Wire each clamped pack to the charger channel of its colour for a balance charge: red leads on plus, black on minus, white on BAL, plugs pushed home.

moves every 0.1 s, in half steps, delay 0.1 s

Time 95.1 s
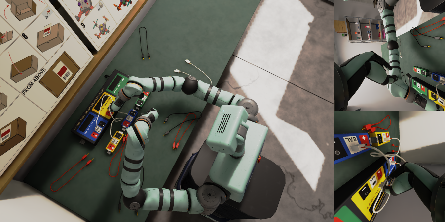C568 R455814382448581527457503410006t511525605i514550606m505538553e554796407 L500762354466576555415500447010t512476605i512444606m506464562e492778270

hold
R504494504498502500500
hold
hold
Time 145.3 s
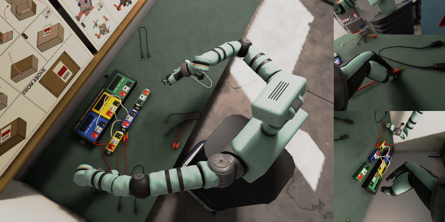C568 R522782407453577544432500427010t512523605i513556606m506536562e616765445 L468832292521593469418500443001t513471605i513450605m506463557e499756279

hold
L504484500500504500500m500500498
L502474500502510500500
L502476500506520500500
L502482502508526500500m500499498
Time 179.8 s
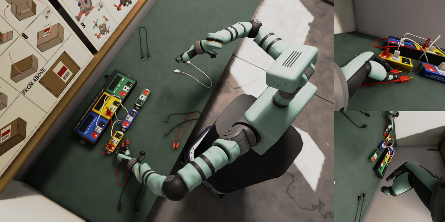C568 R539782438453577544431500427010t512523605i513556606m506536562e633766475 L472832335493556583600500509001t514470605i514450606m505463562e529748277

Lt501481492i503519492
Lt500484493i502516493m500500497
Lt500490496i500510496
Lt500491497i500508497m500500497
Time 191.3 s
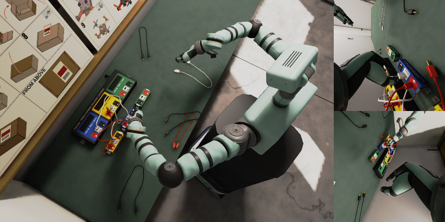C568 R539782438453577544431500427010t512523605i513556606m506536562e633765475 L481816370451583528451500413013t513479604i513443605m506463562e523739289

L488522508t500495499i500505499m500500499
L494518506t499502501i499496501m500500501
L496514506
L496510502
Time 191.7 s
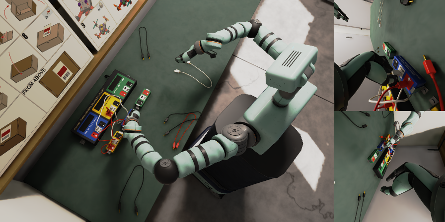C568 R539782438453577544431500427010t512523605i513556606m506536562e633765475 L478822372452583528451500413010t513476604i513445605m505463562e521744292

L500504502t500501500
hold
Lt501502500
hold
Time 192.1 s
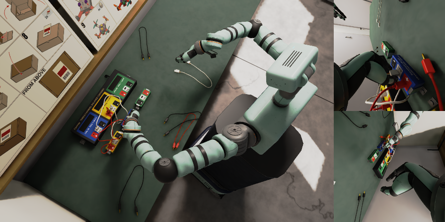C568 R539782438453577544431500427010t512523605i513556606m506536562e633765475 L478823373452583527451500413011t512477604i513443605m505463562e520744292

Lt501498500i500503500
Lt500496500i500505500
Li500506500
Lt500498500i500506500
L502496500i501503499
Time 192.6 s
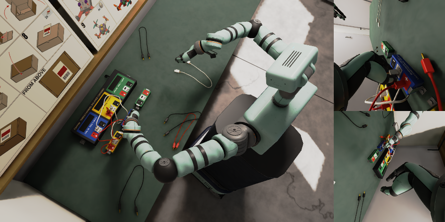C568 R538782438453577544431500427010t512523605i513556606m506536562e633765475 L478823372452583528451500413006t512474604i513447606m505463562e520744292

Lt501491498i501509497m500500498
Lt502485495i503515494m500500497
Lt502482494i503516494
Li503517494m500500497
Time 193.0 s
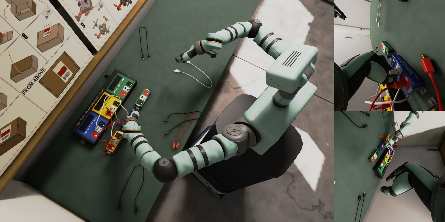C568 R538782438453577544431500427010t512523605i513556606m506536562e633765475 L478823372452583528451500413004t513473604i514449605m505463560e520744292

Lt502483494
Li502517493m500500497
hold
hold
L504496498500498500500t502485495i503515495m500500498
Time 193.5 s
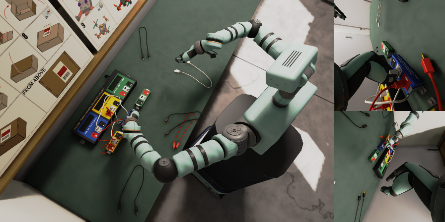C568 R539782438453577544431500427010t512523605i513556606m506536562e633765475 L478823372452583528451500413004t513473604i513449605m506463556e520744292

L502498498500494500500t501486495i502514495m500500498
L500504496504490498500t501487496i502513496m500500498
L500508496506488496500t502488496m500500498
L498510494506488496500i502513496m500499498
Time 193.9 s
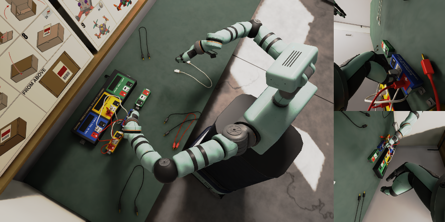C568 R539782438453577544431500427010t512523605i513556606m506536562e633765475 L478824372451583527455502411004t512472604i513448605m506463555e521745291

L498514494506490496500t503490497i502513496
L496514496504494498500i502513496
Li502513496
L496510496
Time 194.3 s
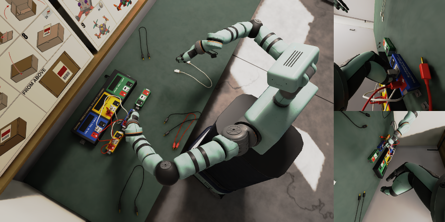C568 R539782438453577544431500427010t512523605i513556606m506536562e633765475 L478824372451583527461507408004t511471604i513447606m506462553e521747290

Lt504492498i502513496
Lt503494498i501510497
L500504498t501498499i500503499
L504498500500500500500t500501500i500499500
Lt500501500
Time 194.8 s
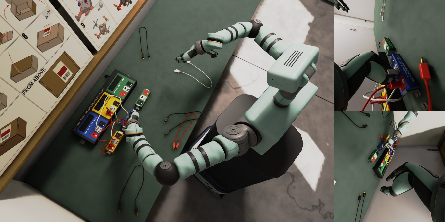C568 R539782438453577544431500427010t512523605i513556606m506536562e633766475 L478824372451583527461507408005t510472603i513446606m506462553e522747289

L502496498t501502500i500498500
L506488496t501503500i500498500
L512478494
L518468492
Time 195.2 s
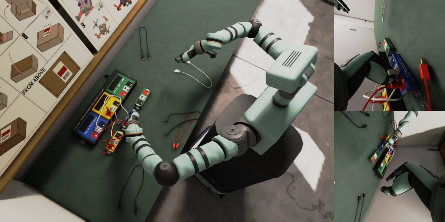C568 R538782438454577544431500427010t512523605i513556606m506536562e633765475 L478824371451583527461507408008t511473603i512444606m506462553e522746289

L520460492
L520452490m500501503
L520448490t501501501m500500505
L514466494i500501499m500501504
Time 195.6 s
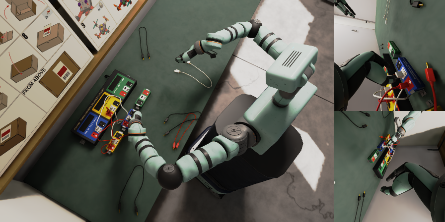C568 R539782438453577544431500427010t512523605i513556606m506536562e633765475 L482814369451583527461507408009t511475603i512443606m506463554e526737284

L506486498t501501501m500501506
hold
Lt501501500m500500504
L502496500500498498500t501503500i500498500
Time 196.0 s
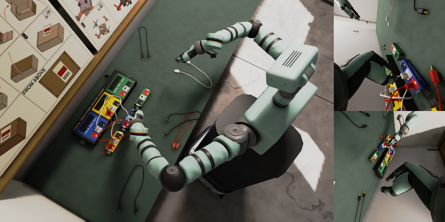C568 R538782438454577544431500427010t512523605i513556606m506536562e633765475 L483812369451583527461507408010t512476604i513444605m506464561e526736284

L502488496498492494500
L500480494494486490500
L500478492492480484500
L500478490492474480500
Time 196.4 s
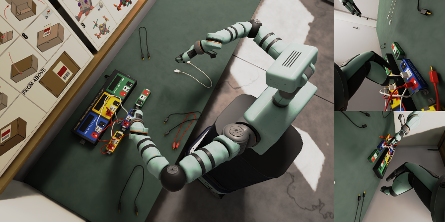C568 R539782438453577544431500427010t512523605i513556606m506536562e633765475 L483810367455587521469507405013t513479604i513442605m506463562e527732285

L498480488493470478500
L498482488495470478500
L498486488495472478500
L498488488497472476500
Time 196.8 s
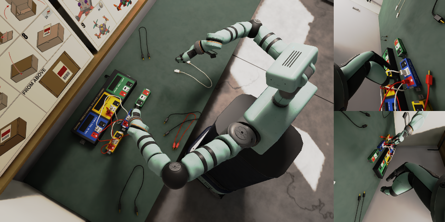C568 R539782438453577544431500427010t512523605i513556606m506536562e633765475 L482807364467594508491506401014t513479604i513442605m506463562e528728286

L498490488499470476500
L498492488499470478500
L498492488499472476500
L498494488501472476500
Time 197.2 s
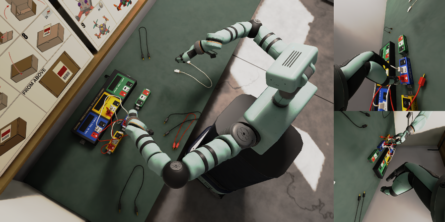C568 R538782438453577544431500427010t512523605i513556606m506536562e633765475 L482806361484599501515504401014t513479604i513442605m506463562e528727286

L498496488505472478500
L498498486505472478500
L498498486505470478500
L498500486507472478500
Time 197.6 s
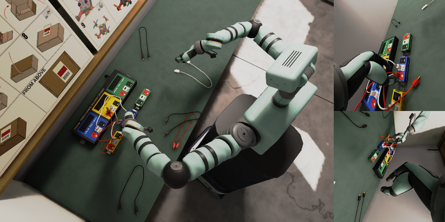C568 R538782438453577544431500427010t512523605i513556606m506536562e633765475 L481806359499600502534502406014t513479604i513442605m506463562e528727285

L498502486509472478500
L498504486511472478500
L500504484510472480500
L500506484510470480500
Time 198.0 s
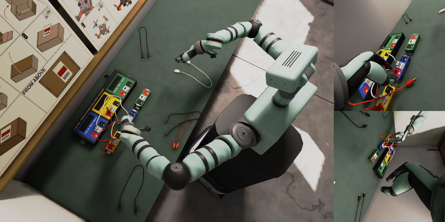C568 R538782438453577544431500427010t512523605i513556606m506536562e633765475 L481807355517598511556500417014t513479604i513442605m506463562e529728284

L500508484512470482500
L500510484514472482500
L500512484516472482500
L500514484516472484500
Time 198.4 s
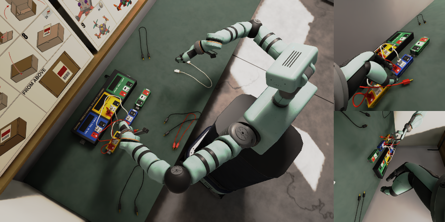C568 R539782438453577544431500427010t512523605i513556606m506536562e633765475 L480810352527593526573498432014t513479604i513442605m506463562e530730281

L500518484516472484500
L502522486516472484500
L504524488516476488500
L504526490514480492500
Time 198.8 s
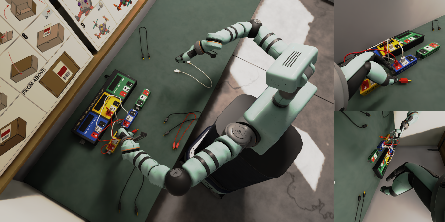C568 R539782438453577544431500427010t512523605i513556606m506536562e633765475 L480815349530585544586496449014t513479604i513442605m506463562e530733280

L502528492510486494500
L502526494506492496500
L504514496
L504502500500498500500
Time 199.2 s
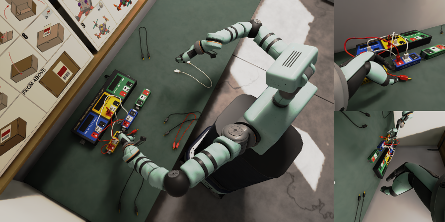C568 R539782438453577544431500427010t512523605i513556606m506536562e633765475 L480821348530580552590495456014t513479604i513442605m506463562e529736280

hold
hold
hold
hold
L508506510498500498500t500499500i500501500
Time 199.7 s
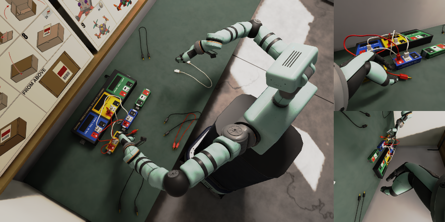C568 R539782438453577544431500427010t512523605i513556606m506536562e633765475 L480821348529580552590495457014t513479604i513442605m506463562e529736280

L513518522498498496500t500495499i500503499
L515522524496496494500t500497500i500501500
L513522524494498492500
L512520518t501496499i501504499m500500499
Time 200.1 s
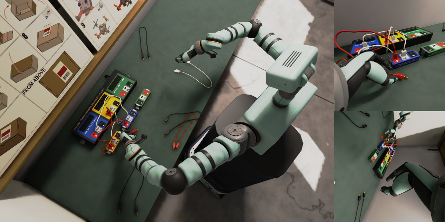C568 R538782438453577544431500427010t512523605i513556606m506536562e633765475 L482826352532580551590490458010t513476604i513444605m506463562e526738284

L510518512498500498500t500500501i500501500m499500501
L508514506t500499500
L506510504t500496499i500503500m500500499
L504504502t500500499i500498501m500499500
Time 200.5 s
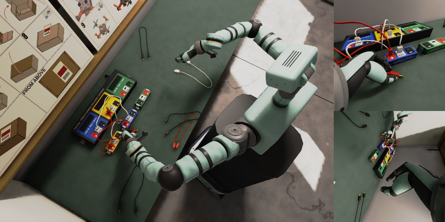C568 R538782438453577544431500427010t512523605i513556606m506536562e633765475 L484830355533580549590488458008t513475604i513445605m505464562e525741285

Lt500496499i500502499m500500499
L502498500t500503501i499500500m500500501
hold
Lt500501500i500501500
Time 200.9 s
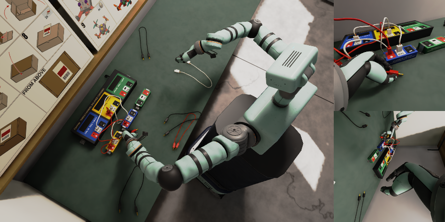C568 R539782438453577544431500427010t512523605i513556606m506536562e633765475 L484831355533580549590488458006t513473604i513446605m505463562e524741285

Lt500493498i501507498m500500499
Lt499500500i500499500
Lt500499501i500500501m500500501
Lt500496499i500503499m500500501
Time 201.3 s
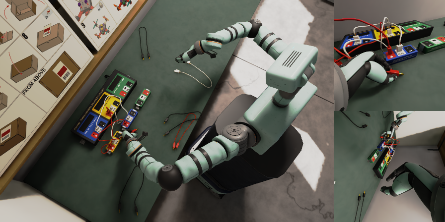C568 R539782438453577544431500427010t512523605i513556606m506536562e633765475 L484831355533580549590488458006t513473604i513447605m505463561e524741285

Lt501488497i502511497m500500498
Lt502483494i503516494
Lm500500497
Lm500500497
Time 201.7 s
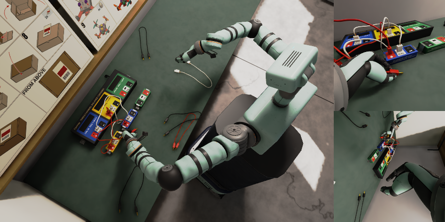C568 R538782438453577544431500427010t512523605i513556606m506536562e633765475 L484831355533580549590488458001t513470604i514450604m505463560e524741285

hold
Lm500500497
hold
L502496502
L502494502m500500498
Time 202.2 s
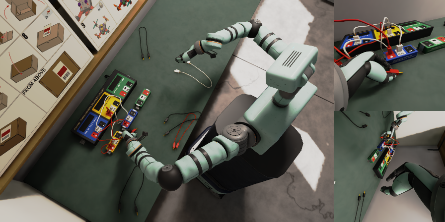C568 R539782438453577544431500427010t512523605i513556606m506536562e633765475 L484831355533580549590488458001t513470604i514450604m505463556e524741285

hold
hold
Lm500499498
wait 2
L502478500
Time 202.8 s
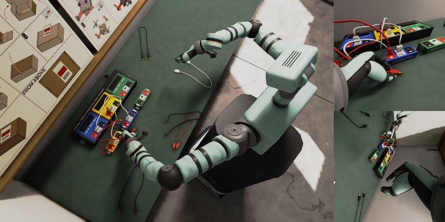C568 R538782438453577544431500427010t512523605i513556606m506536562e633765475 L484831355533580549590488458001t513470604i514450604m505462553e524741285

L502456500
L500434500500502506500
L498422500500506510500
L494422500500510518500
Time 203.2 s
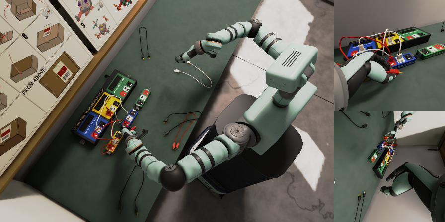C568 R539782438453577544431500427010t512523605i513556606m506536562e633765475 L483818355531582549590492457001t513470604i514450604m505462553e528732283

L488426500499514528500
L482436498497518530500
L476448495495518530500
L474460497495518530500e506508486
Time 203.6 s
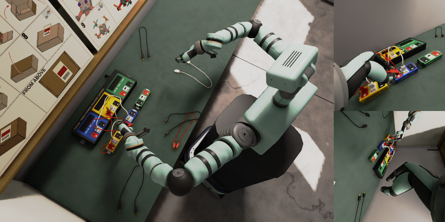C568 R539782438453577544431500427010t512523605i513556606m506536562e633765475 L478805354518588544584510446001t513470604i514450604m505462553e532728279

L474468497495518530500
L472474495495518530500
L472476495493520530500
L472480497491520530500
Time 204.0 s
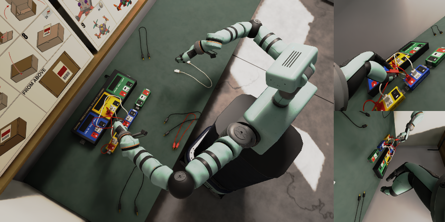C568 R538782438453577544431500427010t512523605i513556606m506536562e633765475 L471801353503592538571525434001t513470604i514450604m505462553e532730278

L468484497491518528500
L468488495489518528500
L468490495489518528500
L466490495487520528500
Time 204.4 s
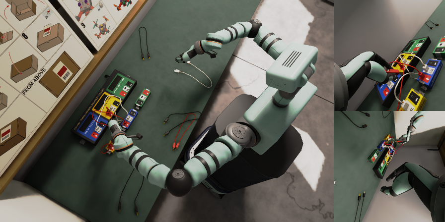C568 R538782438453577544431500427010t512523605i513556606m506536562e633765475 L462799352488594531554533422001t513470604i514450604m505462553e530731280

L466492495485520528500
L466496495485518526500
L468496495485518526500
L468498495483518526500
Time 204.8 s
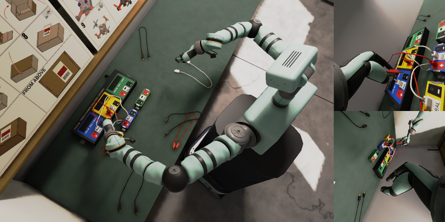C568 R538782438453577544431500427010t512523605i513556606m506536562e633765475 L453798351474593524535532412001t513470604i514450604m505462553e527733284

L468500495481518524500
L468500495481518524500
L470502497481518524500
L472506497479518522500
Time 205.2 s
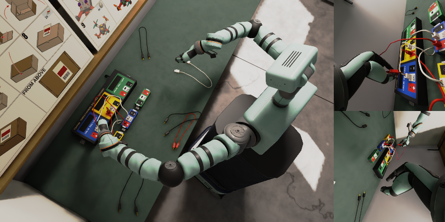C568 R538782438453577544431500427010t512523605i513556606m506536562e633765475 L445799349460590515516524404001t513470604i514450604m505462553e524735289

L474510495477518521500
L476514495477518521500
L480516498478516519500
L486522498480512518500
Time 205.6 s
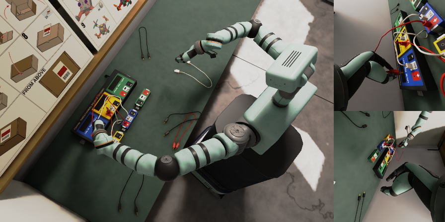C568 R538782438453577544431500427010t512523605i513556606m506536562e633765475 L439803348448585507500508400001t513470604i514450604m505462553e520738294

L490528500484510514500
L496532500492506508500
L500530498
L502518500
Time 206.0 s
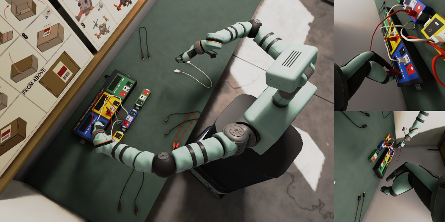C568 R538782438453577544431500427010t512523605i513556606m506536562e633765475 L437811348443582503494500400001t513470604i514450604m505462553e519742297

L502504500
hold
hold
hold
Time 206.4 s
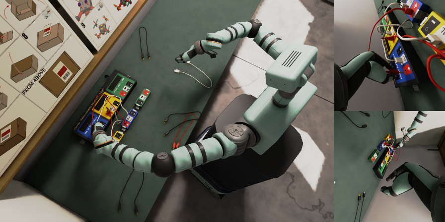C568 R539782438453577544431500427010t512523605i513556606m506536562e633765475 L436812348443582503495500400001t513470604i514450604m505462553e519743297

L504496500
hold
L504496500502500500500
L504498498514500498500
L502500496528500499500
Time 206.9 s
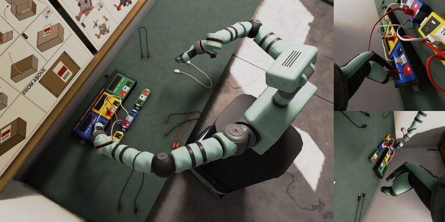C568 R539782438453577544431500427010t512523605i513556606m506536562e633765475 L437812348443582507495505400001t513470604i514450604m505462553e519744296

L502502494534500499500
L502502492532500499500
L502500496518500500500
L502498500
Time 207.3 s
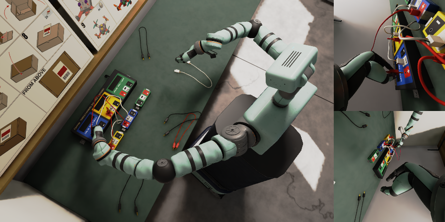C568 R538782438453577544431500427010t512523605i513556606m506536562e633765475 L436813347444580523495525403001t513470604i514450604m505462553e520750293

hold
L504496500
hold
hold
hold
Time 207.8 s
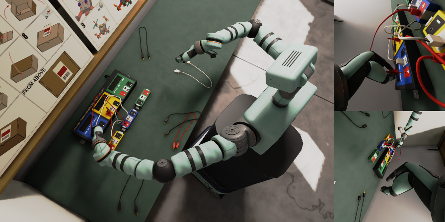C568 R539782438453577544431500427010t512523605i513556606m506536562e633765475 L436813347444579524495525403001t513470604i514450604m505462553e520752293

hold
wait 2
L504498500
L504500500
L502502502
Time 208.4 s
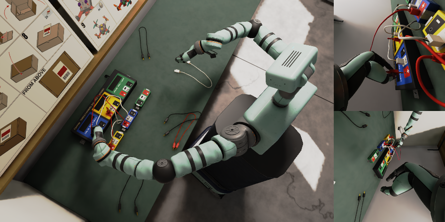C568 R539782438453577544431500427010t512523605i513556606m506536562e633765475 L436814347444579524495525403001t513470604i514450604m505462553e520752293

L502502500
L504502500
L504502500
L504504500
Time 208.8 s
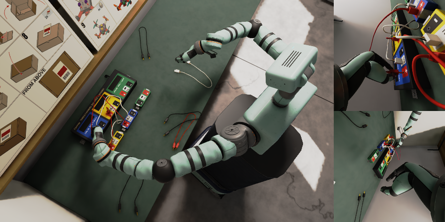C568 R538782438453577544431500427010t512523605i513556606m506536562e633765475 L436815347444579524495525403001t513470604i514450604m505462553e520753293

L504504500
hold
hold
hold
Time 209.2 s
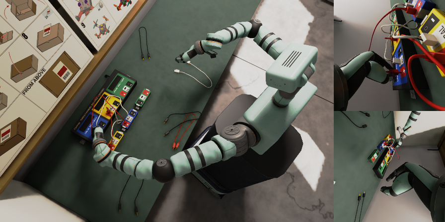C568 R539782438453577544431500427010t512523605i513556606m506536562e633765475 L436816347444579524495525403001t513470604i514450604m505462553e519754293

hold
L502498498500500498500t501487495
L502502498502498498500i501512496
L502508498502496498500t501488496
L504510496504494498500
